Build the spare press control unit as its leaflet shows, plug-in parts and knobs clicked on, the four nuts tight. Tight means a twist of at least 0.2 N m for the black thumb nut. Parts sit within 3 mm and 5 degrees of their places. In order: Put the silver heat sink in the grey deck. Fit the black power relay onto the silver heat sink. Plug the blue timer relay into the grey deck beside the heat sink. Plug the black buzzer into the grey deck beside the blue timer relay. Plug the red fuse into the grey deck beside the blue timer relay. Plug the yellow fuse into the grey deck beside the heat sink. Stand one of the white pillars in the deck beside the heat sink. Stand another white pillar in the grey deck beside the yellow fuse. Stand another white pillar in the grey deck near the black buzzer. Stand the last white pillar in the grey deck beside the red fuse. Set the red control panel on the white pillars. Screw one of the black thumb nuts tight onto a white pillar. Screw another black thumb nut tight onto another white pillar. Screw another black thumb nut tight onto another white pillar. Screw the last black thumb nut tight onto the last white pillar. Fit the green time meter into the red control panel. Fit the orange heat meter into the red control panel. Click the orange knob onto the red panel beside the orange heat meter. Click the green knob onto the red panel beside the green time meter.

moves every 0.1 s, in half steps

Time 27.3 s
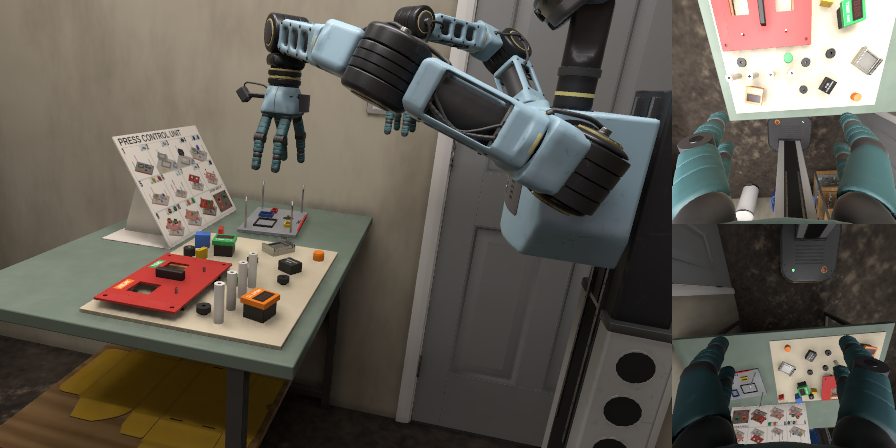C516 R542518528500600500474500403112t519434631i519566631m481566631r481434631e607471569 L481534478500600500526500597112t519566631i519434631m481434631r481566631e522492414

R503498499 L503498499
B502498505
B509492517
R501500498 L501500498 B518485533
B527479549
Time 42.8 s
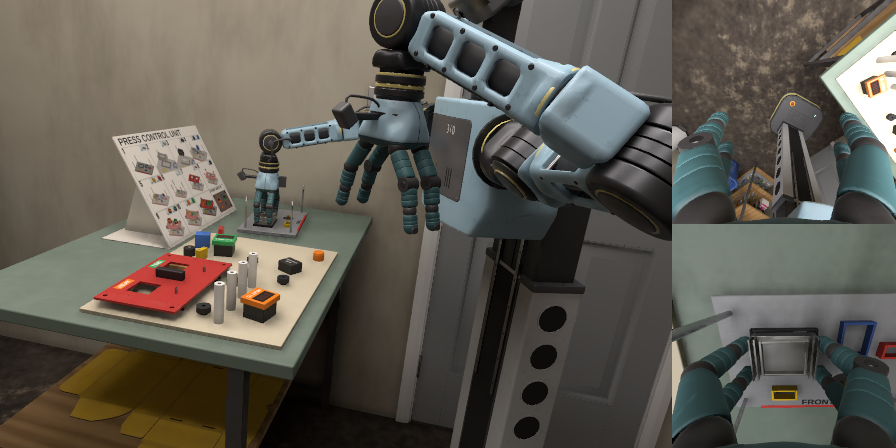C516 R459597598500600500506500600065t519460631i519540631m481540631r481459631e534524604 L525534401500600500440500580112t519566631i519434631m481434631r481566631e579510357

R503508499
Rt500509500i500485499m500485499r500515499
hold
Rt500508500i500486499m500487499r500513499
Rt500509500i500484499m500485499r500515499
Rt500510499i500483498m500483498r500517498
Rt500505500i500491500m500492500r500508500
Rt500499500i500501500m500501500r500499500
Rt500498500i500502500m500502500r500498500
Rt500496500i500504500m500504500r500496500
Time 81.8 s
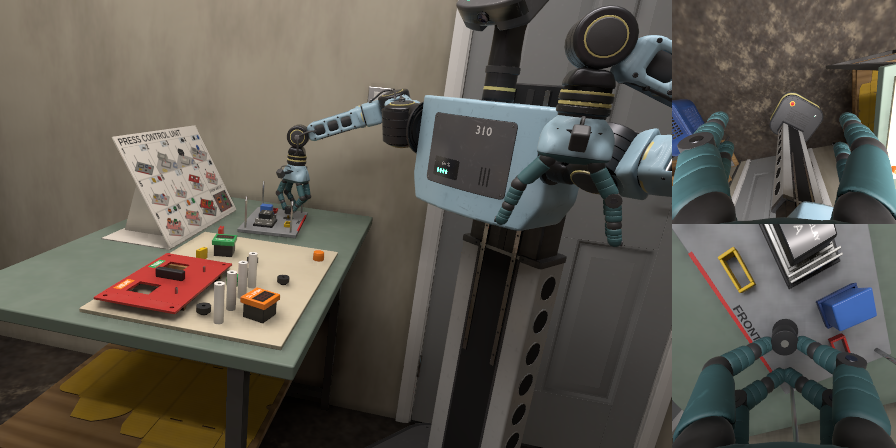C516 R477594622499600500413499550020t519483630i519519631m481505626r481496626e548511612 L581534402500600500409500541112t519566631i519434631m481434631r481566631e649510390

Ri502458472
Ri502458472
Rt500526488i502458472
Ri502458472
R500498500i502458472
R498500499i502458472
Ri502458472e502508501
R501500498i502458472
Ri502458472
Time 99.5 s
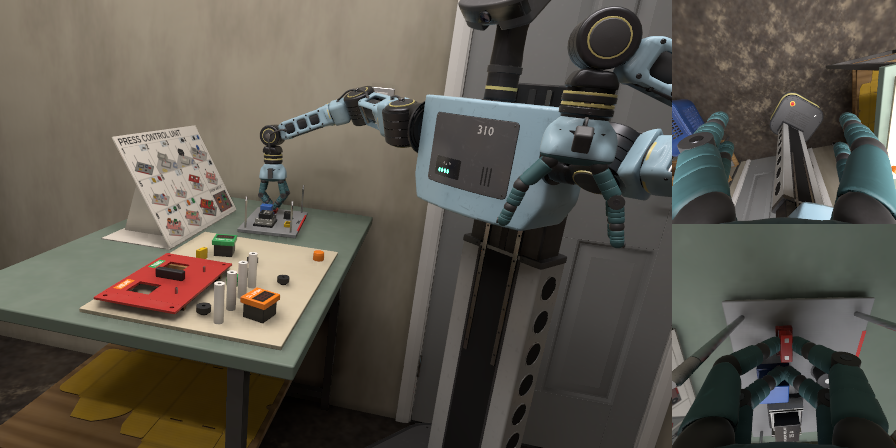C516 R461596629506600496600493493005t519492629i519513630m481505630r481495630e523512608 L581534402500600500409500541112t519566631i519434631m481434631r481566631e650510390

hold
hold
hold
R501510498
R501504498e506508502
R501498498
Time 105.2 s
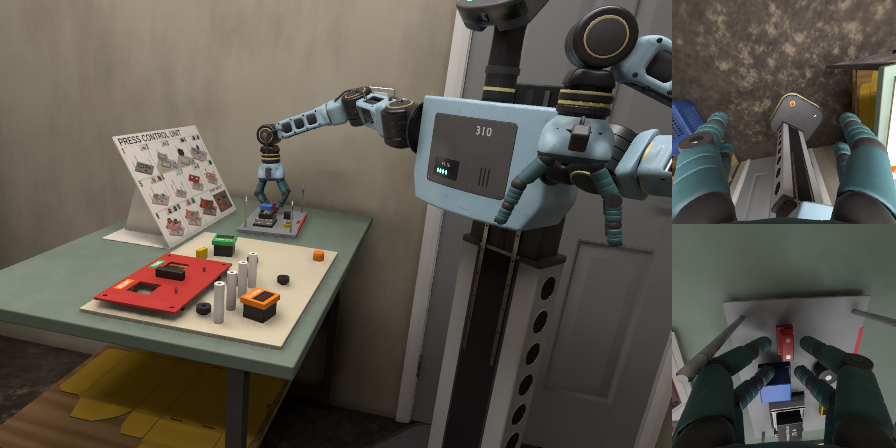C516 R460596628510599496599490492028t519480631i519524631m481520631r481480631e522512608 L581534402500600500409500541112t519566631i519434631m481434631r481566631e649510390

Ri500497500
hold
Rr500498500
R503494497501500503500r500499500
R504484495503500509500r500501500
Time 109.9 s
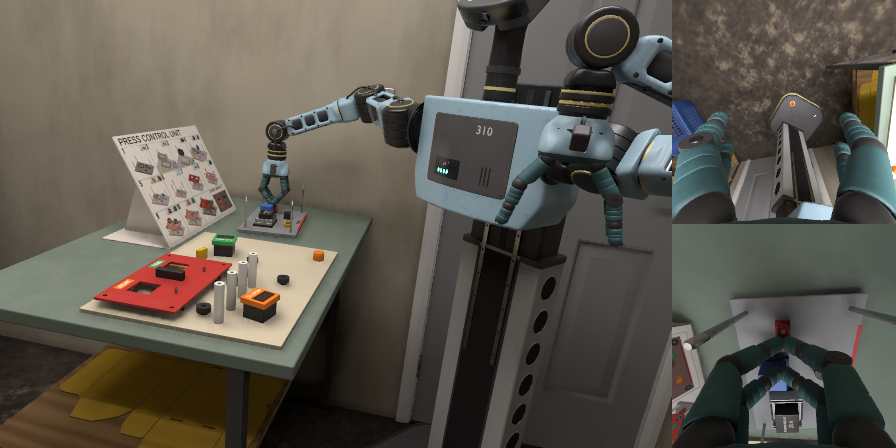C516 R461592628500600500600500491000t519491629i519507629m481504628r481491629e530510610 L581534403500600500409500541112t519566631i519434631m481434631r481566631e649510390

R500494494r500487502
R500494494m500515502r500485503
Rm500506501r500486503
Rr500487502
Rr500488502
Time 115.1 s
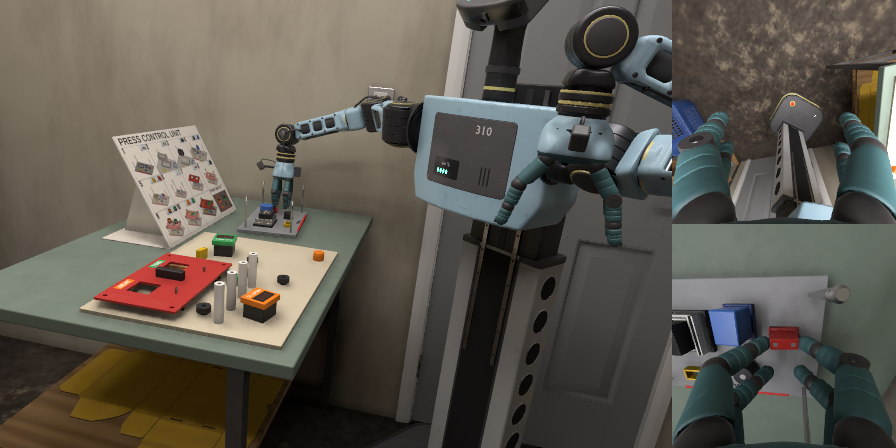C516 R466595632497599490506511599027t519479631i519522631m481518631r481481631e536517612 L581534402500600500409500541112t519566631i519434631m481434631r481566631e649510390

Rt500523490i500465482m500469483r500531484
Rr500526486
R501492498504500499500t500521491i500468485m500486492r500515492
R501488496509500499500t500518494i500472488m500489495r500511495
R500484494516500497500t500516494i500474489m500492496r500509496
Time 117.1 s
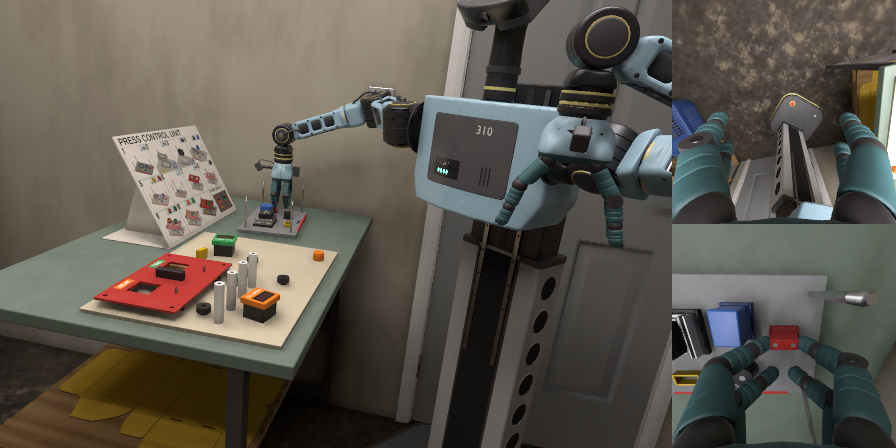C516 R466595631500600502504498600024t519480631i519521631m481511629r481487629e535513611 L581534402500600500409500541112t519566631i519434631m481434631r481566631e649510390

Rm500497499
Ri500489497m500499500r500501500
hold
R500506500
R500510500
R500514500501500498500t500506498m500501500r500499500
R502516501i500490497
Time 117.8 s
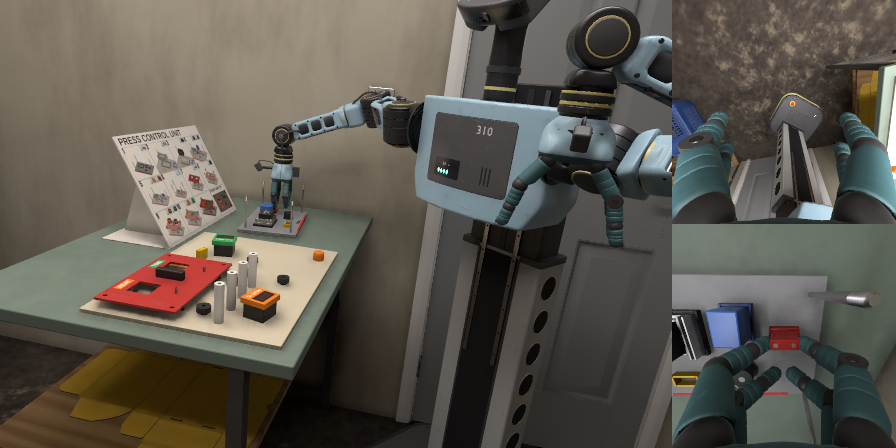C516 R466595631500600502504498600024t519481631i519521631m481510629r481489629e535513611 L581534402500600500409500541112t519566631i519434631m481434631r481566631e649510390

R500518500
R500518500t500508498i500487496m500498499r500502499
R500516500t500509497i500485495m500496498r500505498
R500518500t500511497i500482494m500494497r500506497
Rm500495498r500505498
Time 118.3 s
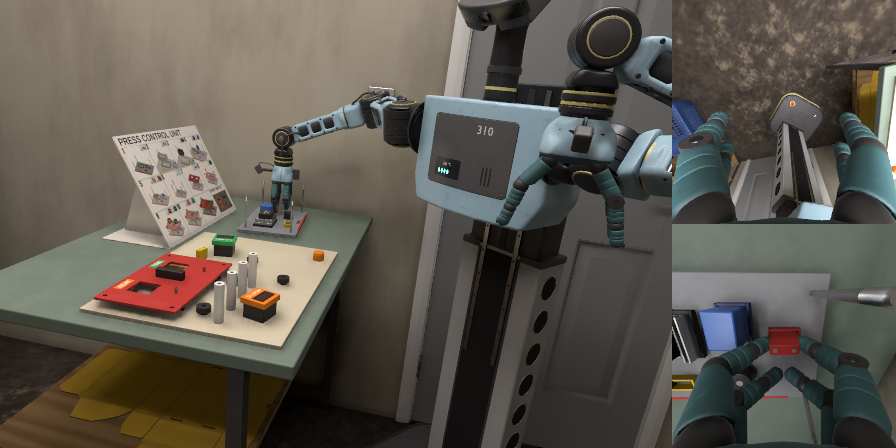C516 R467597631500600502504498600023t519481630i519520631m481507627r481492627e534514611 L581534402500600500409500541112t519566631i519434631m481434631r481566631e649510390

hold
hold
R498510499
R498502499i500483494m500498499r500502499
R498496499
R500492500
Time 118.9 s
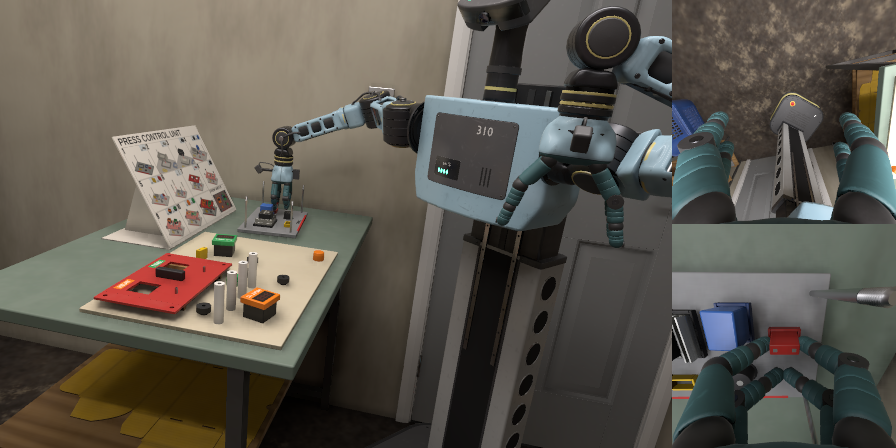C516 R466597631500600502504498600023t519481631i519520631m481506627r481493627e535514611 L581534402500600500409500541112t519566631i519434631m481434631r481566631e649510390

R500492500t500510497i500484495m500499500r500501500
R500494500t500509497i500485495
Rm500501500r500499500
Ri500486496m500501500r500499500
Rt500508497i500487496
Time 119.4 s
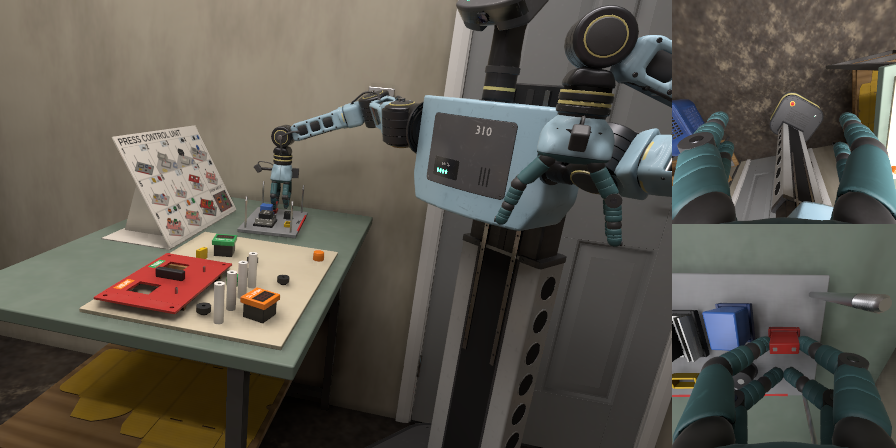C516 R466596631501600502504498600024t519481631i519521631m481507627r481492627e534513611 L581534402500600500409500541112t519566631i519434631m481434631r481566631e649510390

hold
Rt500504499i500493498
Rt500500501i500499500
Rt500498500i500502500m500502500r500498500
Rt500496500i500504500m500504501r500496501
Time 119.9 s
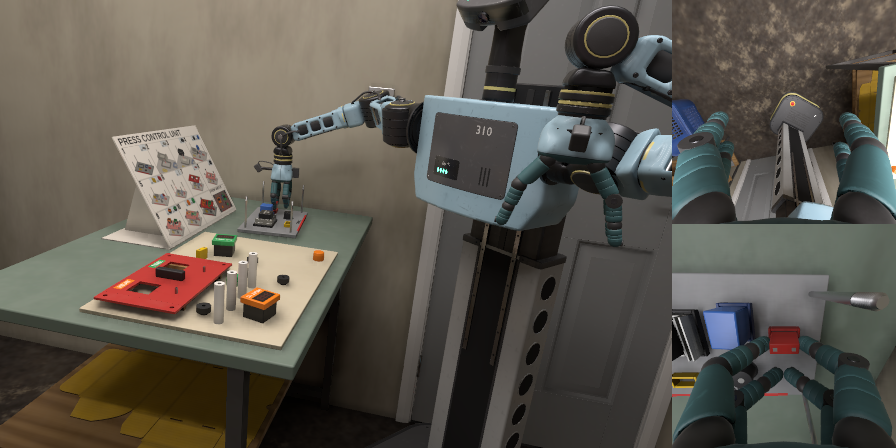C516 R466596631501600502504498600027t518479631i519522631m481508627r481491627e535513611 L581534402500600500409500541112t519566631i519434631m481434631r481566631e649510390

Rt500493500i500507500m500512502r500488502
Rm500514503r500487503
Rt500495500i500502499m500513502r500488502
Rt500496500m500509502r500492502
Rt500496500i500499500r500495501
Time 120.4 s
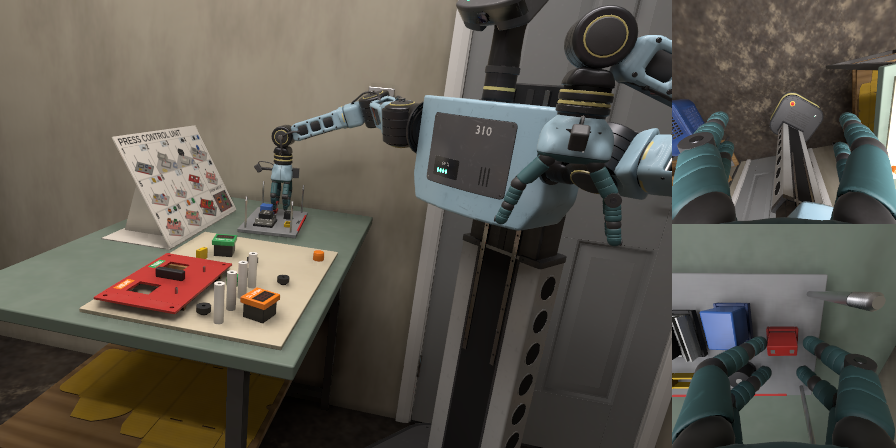C516 R466596632501600502504498600036t519475631i519527631m481523630r481477630e534513611 L581534402500600500409500541112t519566631i519434631m481434631r481566631e649510390

Rt500495500m500503501
hold
Rt500495501m500502500r500499500
R501492496t500495501
R501480496499500502500t500495501m500501500
R501470496497500501500t500495501
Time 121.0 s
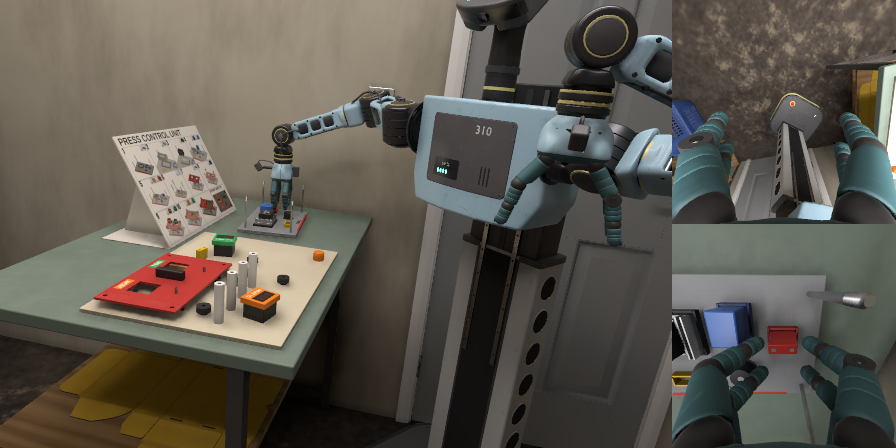C516 R466594632501600501504498600040t518471631i519527631m481527631r481474631e535513611 L581534402500600500409500541112t519566631i519434631m481434631r481566631e649510390

R501466498497500501500
R502472501t500501500
Rt500504500
hold
hold
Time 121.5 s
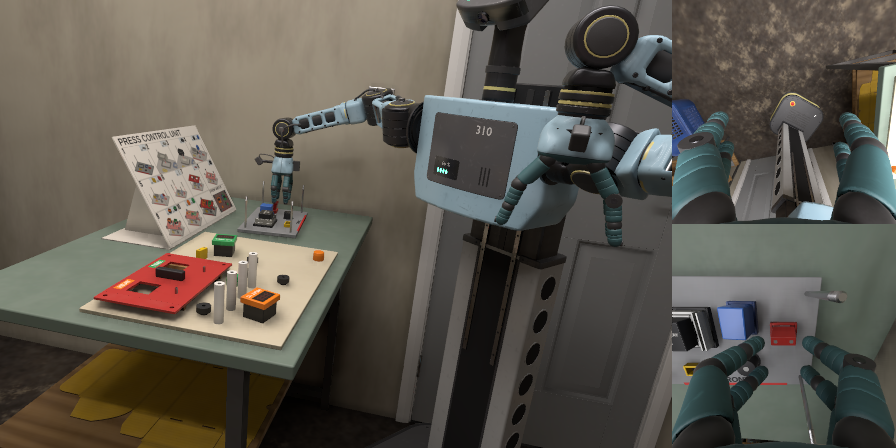C516 R466590632500600500504500600038t518473632i519527631m481527631r481474631e536511612 L581534402500600500409500541112t519566631i519434631m481434631r481566631e649510390

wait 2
Rt500506500i500495500m500495500r500504500
hold
Rt500506499i500495500r500504500
Rt500506499i500495500m500495500r500504500
Rt500506500i500495500m500495500r500504500
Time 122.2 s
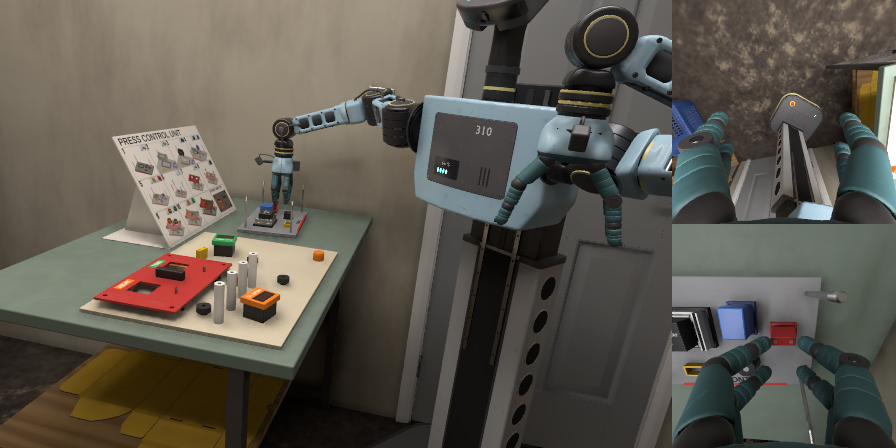C516 R466590632500600500504500600025t518480631i519521631m481521631r481478631e536511612 L581534402500600500409500541112t519566631i519434631m481434631r481566631e649510390

Ri500495500r500504500
Rt500504500i500495500m500495500r500504500
Rt500505500i500495500m500496500r500504500
Rt500505500i500495500m500496500r500504500
Rt500505500i500495500m500495500r500504500
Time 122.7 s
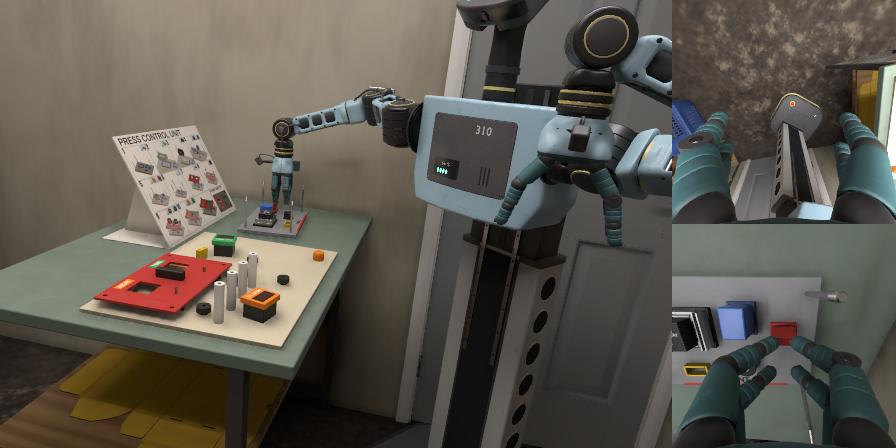C516 R466590632500600500504500600010t518488631i519514631m481515631r481484631e536511612 L581534402500600500409500541112t519566631i519434631m481434631r481566631e649510390

Rt500505500i500495500r500504500
Rt500505500i500495500m500495500r500504500
Rt500505500i500495500m500495500r500504500
Ri500495500r500504500
Ri500495500m500495500r500504500
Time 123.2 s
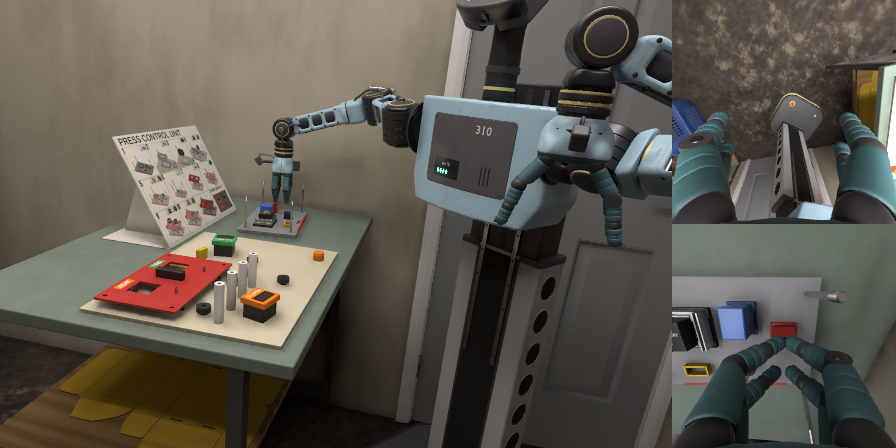C516 R466590632500600500504500600000t518494632i519508632m481508631r481490631e536511612 L581534402500600500409500541112t519566631i519434631m481434631r481566631e649510390

Rt500504499i500495498m500497499r500503499
Rt500505498i500493497m500496498r500504498
Rm500496498
R500500500t500514493i500479489m500483491r500517492
R500504500t500522486i500466477m500470480r500530481e502510501
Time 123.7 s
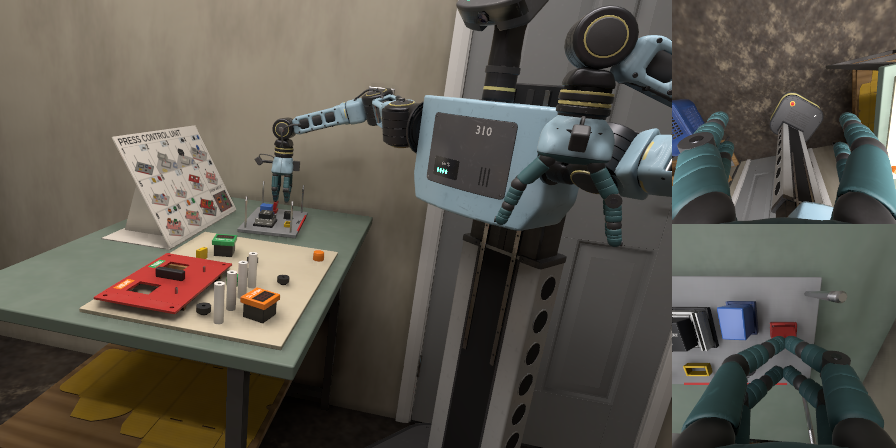C516 R466590632500600500504500600000t518496631i519507632m481505630r481493630e536511612 L581534402500600500409500541112t519566631i519434631m481434631r481566631e649510390

R501508498t500527481i500461468m500465472r500535473
R503512499t500526482i500462469r500534474
R503514499
R500516500
R500518500498500499500
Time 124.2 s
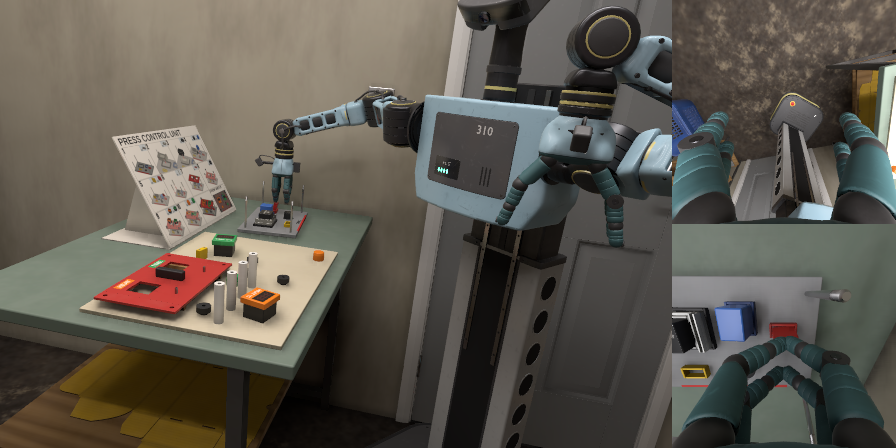C516 R466591632499600501505499600000t518498630i519507631m481504630r481494629e536513612 L581534402500600500409500541112t519566631i519434631m481434631r481566631e650510390

R500522500t500524483
R500526500
R502528501
R503528499
R503528499
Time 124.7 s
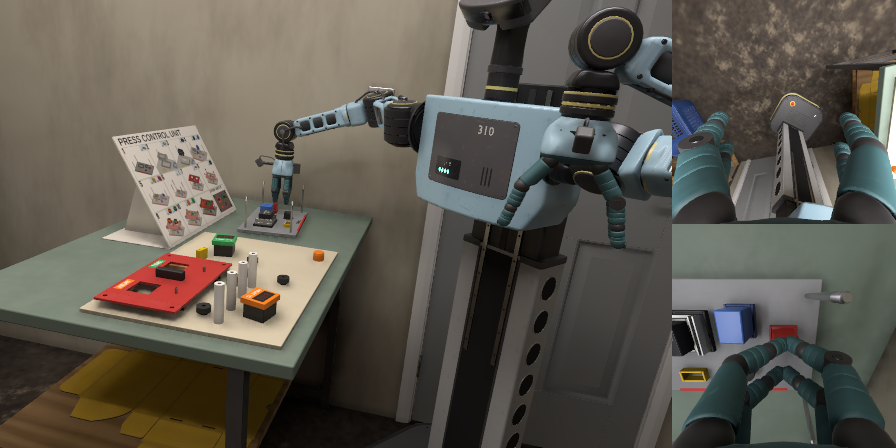C516 R466592632497600501505499600000t518498629i519507631m481504630r481494629e536513612 L581534401500600500409500541112t519566631i519434631m481434631r481566631e650510390

hold
hold
R503518499t500522485i500461471m500467474r500533475
R504508499t500512492i500472482m500478484r500523485
R504500499t500492500i500497496m500502497r500499497
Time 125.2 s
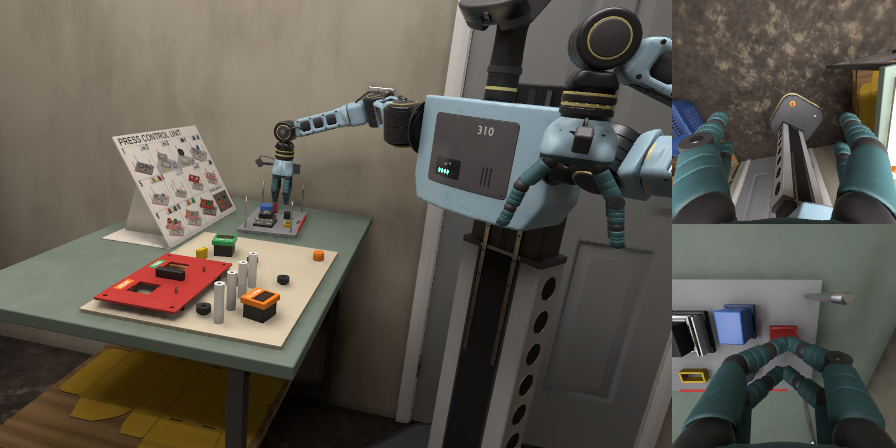C516 R466592632497600501505499600000t519499629i519507631m481504630r481494629e537513612 L581534402500600500409500541112t519566631i519434631m481434631r481566631e650510390

R503494499t500480502i500517500m500520501r500482501
Rt500479503i500519501m500522502r500480502
R501494498t500478503
Rt500487501i500509501r500491501
Rt500496500
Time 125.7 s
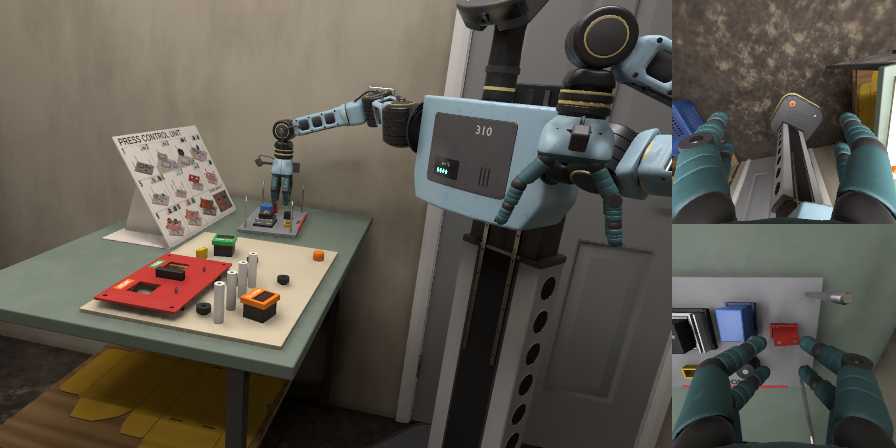C516 R466592632500600500505500600036t519473631i519525631m481525631r481475631e536513612 L581534402500600500409500541112t519566631i519434631m481434631r481566631e649510390

hold
hold
R506502502493498508500i500501500r500499500
R509504505487496515500
R510508508481494519500
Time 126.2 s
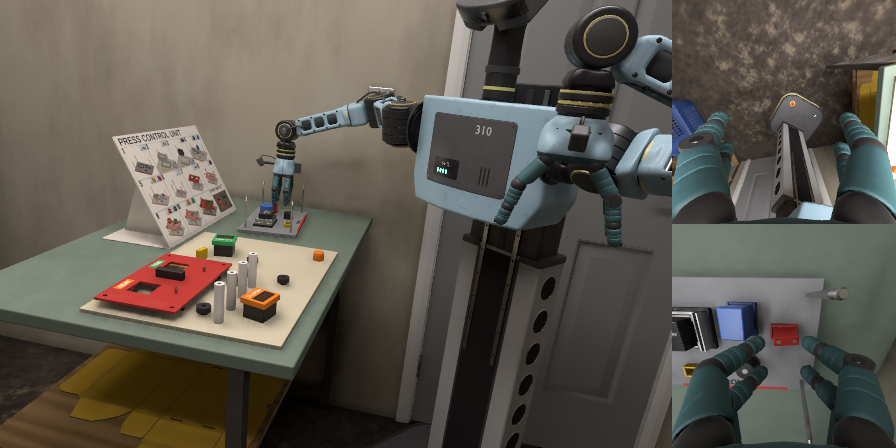C516 R467592632495600495503505600038t519473631i519527631m481527631r481473631e538513612 L581534402500600500409500541112t519566631i519434631m481434631r481566631e649510390

R510512508481494519500
R505520504
R502524501
R499520497
R499510497499500502500
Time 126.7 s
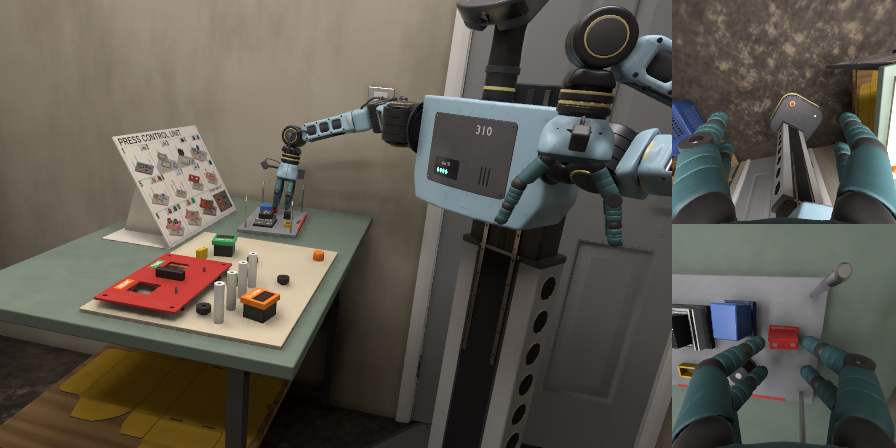C516 R467596633489599488500512599038t519473631i519527631m481527631r481473631e541517612 L581534402500600500409500541112t519566631i519434631m481434631r481566631e650510390

hold
hold
hold
Rt500511500i500495500m500495500r500510500
hold
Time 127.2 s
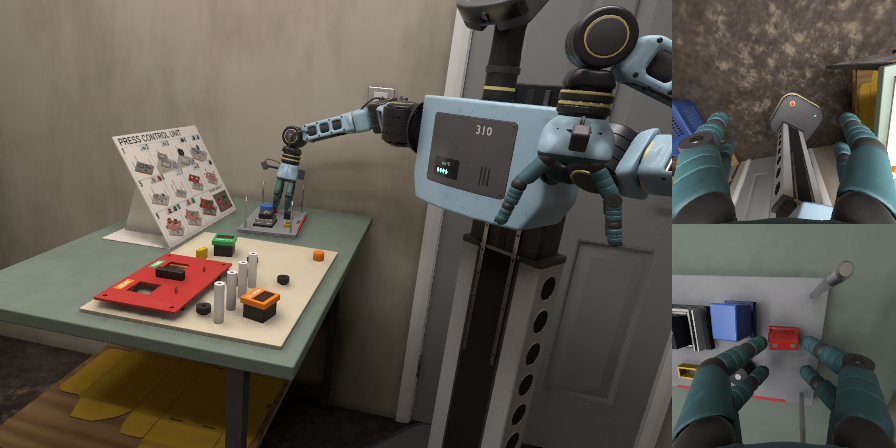C516 R467596633488599488500512599031t519478631i519525631m481525631r481477631e541517612 L581534402500600500409500541112t519566631i519434631m481434631r481566631e650510390

Rt500505500i500495500m500495500r500505500
Rt500500499i500495500m500495500r500504500
Ri500499500m500495500
Rt500505499i500494499m500495499r500505499
Rt500515495i500481493m500483493r500517493
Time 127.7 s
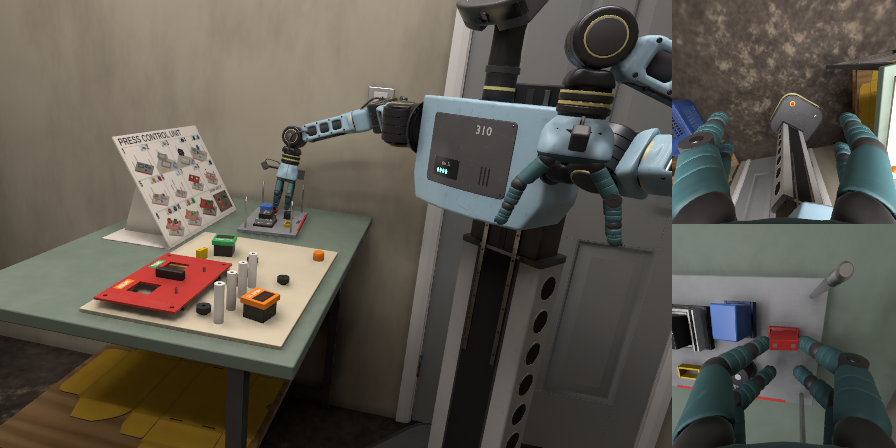C516 R467596633488599488500512599025t519480631i519521631m481517631r481485631e541517612 L581534402500600500409500541112t519566631i519434631m481434631r481566631e650510390

Rt500523490i500469485m500472485r500529484
R503494499t500524489i500466482m500473484r500528484
R500486500503500499500t500521491i500469485m500485492r500515491
R499472497506502494500t500519493i500472487m500488494r500512494e498490499
R497458495513502487500t500517494i500474488m500489495r500510495
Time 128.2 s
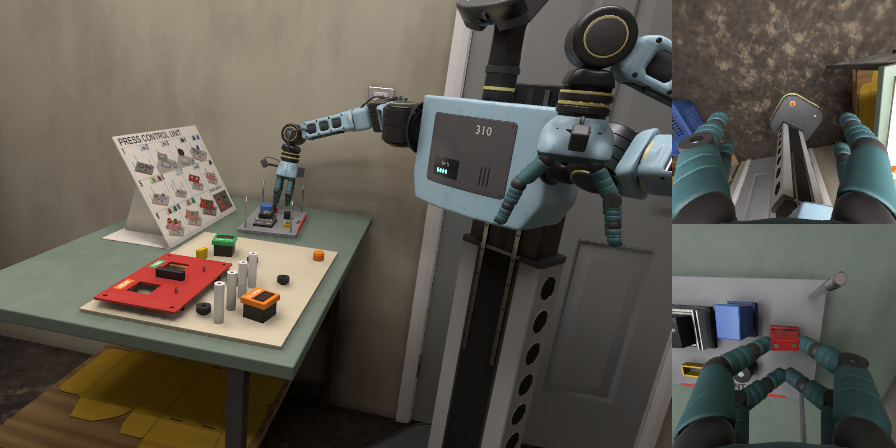C516 R467594632490599490501510599023t519482630i519521631m481507626r481496626e541516612 L581534402500600500409500541112t519566631i519434631m481434631r481566631e649510390

R496454492518502485500t500516494i500475489m500490495r500509495
R494456492518502483500i500476490m500492496r500508496
R496466494515502488500t500515494i500477490m500493496r500507496
Rt500514495i500478491m500494497r500506497
Ri500479491
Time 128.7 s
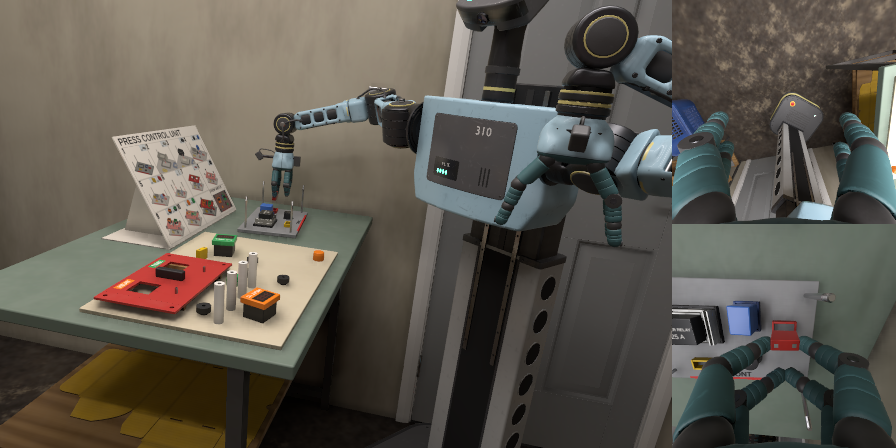C516 R466586631499600500503500600023t519482630i519521631m481507626r481495626e538511612 L581534402500600500409500541112t519566631i519434631m481434631r481566631e649510390

R502498501501500498500
Rt500513495
hold
R501500498
R501508498503500497500
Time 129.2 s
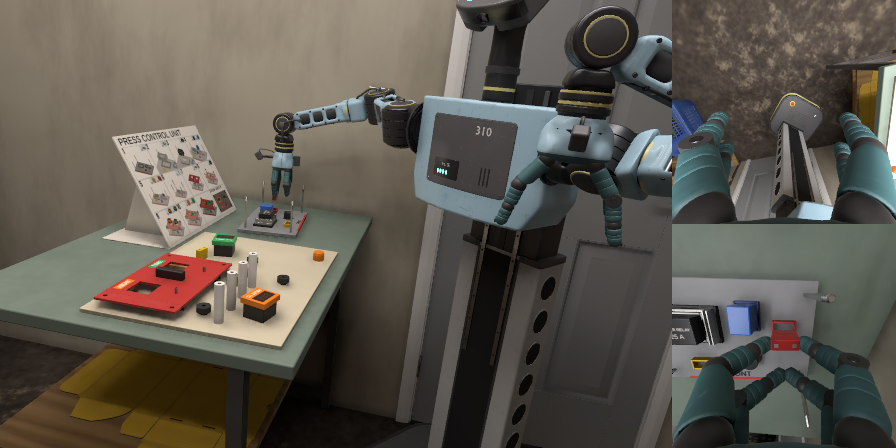C516 R466586632500600500503500600023t519482630i519521631m481507626r481495626e537511612 L581534402500600500409500541112t519566631i519434631m481434631r481566631e649510390

R501516496505500491500
R501528498
R501534498504500495500
R502534501
R503528499
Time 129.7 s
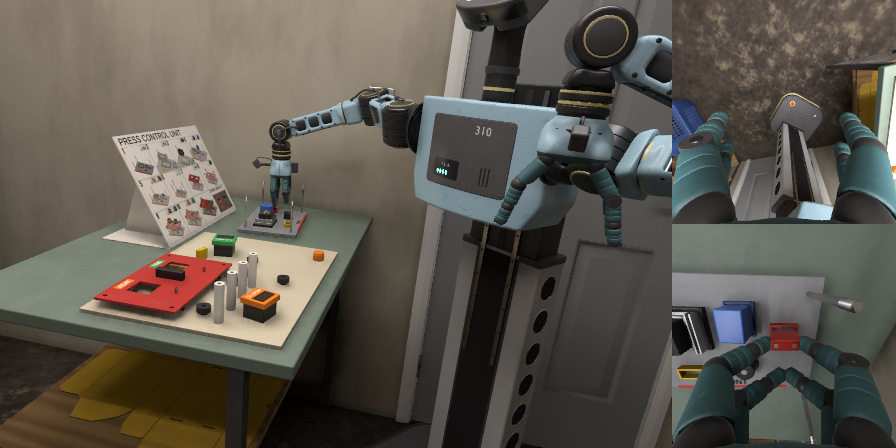C516 R466593631504600503503497600023t519482630i519521631m481507626r481495626e534512611 L581534402500600500409500541112t519566631i519434631m481434631r481566631e649510390

R503520499
R501514498
R502510501
Ri500477491
hold
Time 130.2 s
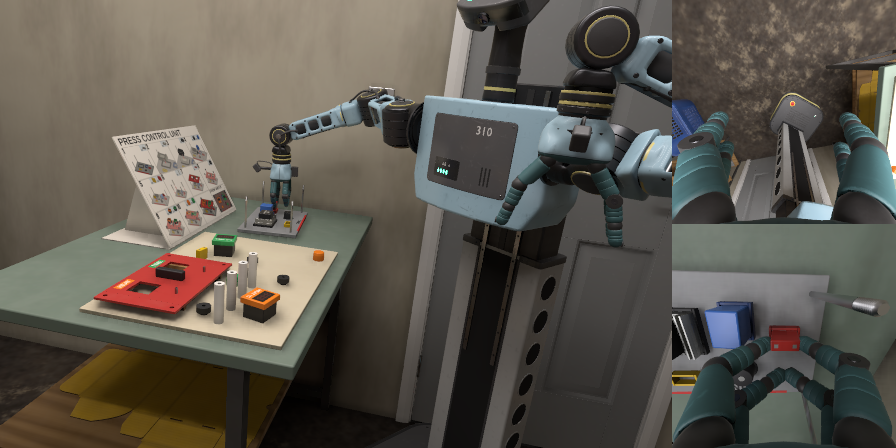C516 R466595631503600503503497600023t519482630i519521631m481507626r481495626e533512611 L581534402500600500409500541112t519566631i519434631m481434631r481566631e649510390

R500502500t500514495i500476490m500492496r500508496
hold
hold
R500506500
R500508500
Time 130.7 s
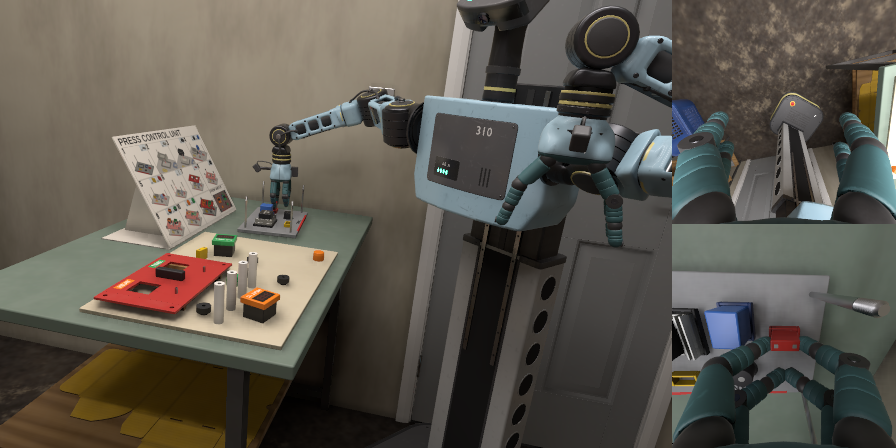C516 R466595631503600503503497600023t519482630i519521631m481507626r481495626e533512611 L581534402500600500409500541112t519566631i519434631m481434631r481566631e649510390

R500512500
R500514500
hold
hold
hold
R500514500
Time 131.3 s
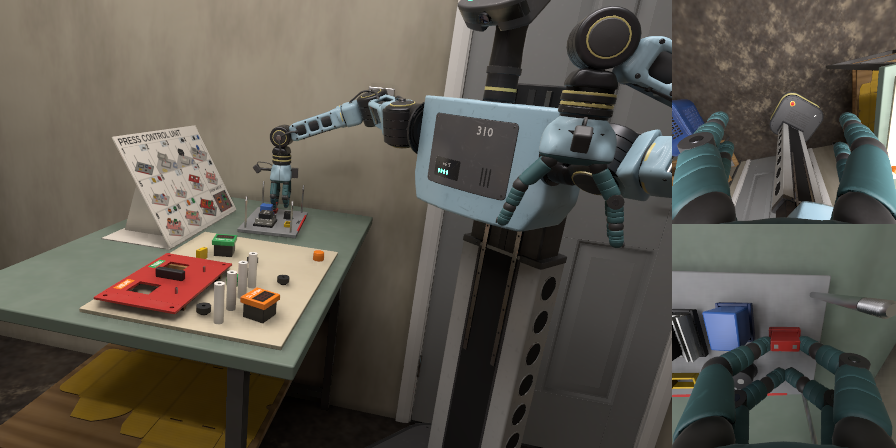C516 R466596631503600504503496600023t519482630i519521631m481507626r481495626e533513611 L581534402500600500409500541112t519566631i519434631m481434631r481566631e649510390

R500518500t500515495i500475489m500491495r500509495
R500520500
R500522500
R500520500i500474489
Rt500516494i500475490m500490495
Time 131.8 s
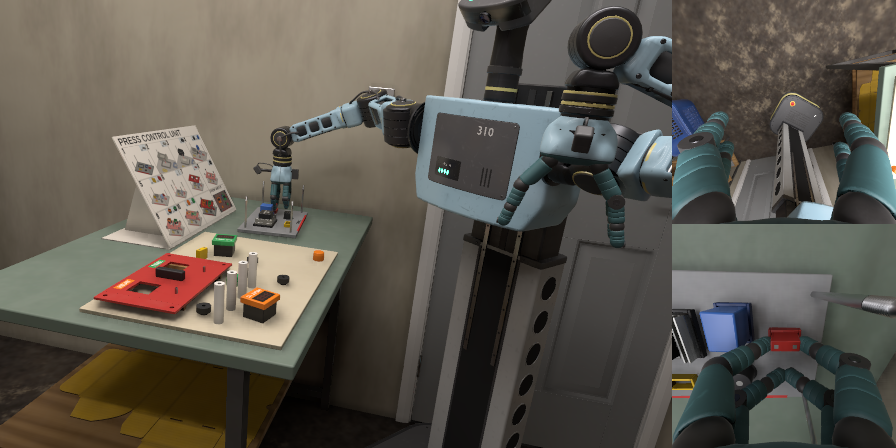C516 R466597631502600502503498600023t519482630i519521630m481507626r481495626e532513611 L581534402500600500409500541112t519566631i519434631m481434631r481566631e649510390

hold
hold
R498520499
R498522499t500516494i500474489r500510494
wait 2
Rt500516494i500473488m500489494r500511494
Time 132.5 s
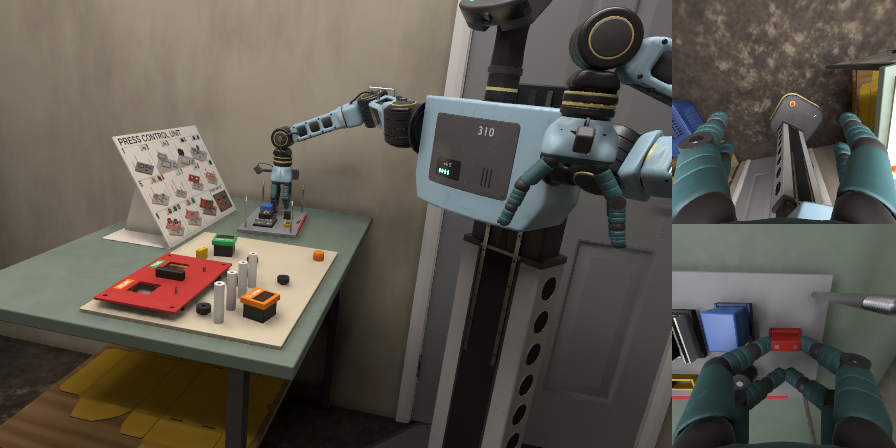C516 R466597631501600502503498600022t519483630i519521630m481507626r481496626e532513611 L582534402499600500409499541112t519566631i519434631m481434631r481566631e649510390

Rt500517494i500472488m500488494
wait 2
R498514499
R498506499e498502499
R500498500
R500492500
R500492500t500516494i500473489m500490495r500510495
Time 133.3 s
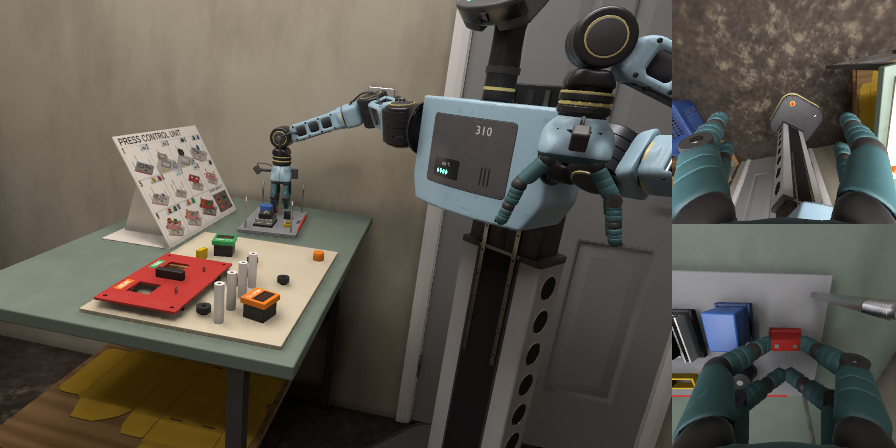C516 R466597631503600502503498600023t519482630i519521631m481507626r481496626e533513611 L581534402500600500409500541112t519566631i519434631m481434631r481566631e649510390

Ri500474489
Rt500516494i500475490m500491495r500509495
Ri500476490m500491496
Rt500515494m500492496r500508495
Rr500508496
Rt500508497i500488496m500496498r500504498
Rt500501500i500501500m500499500r500500501
Rt500498500i500502500m500502500r500498500
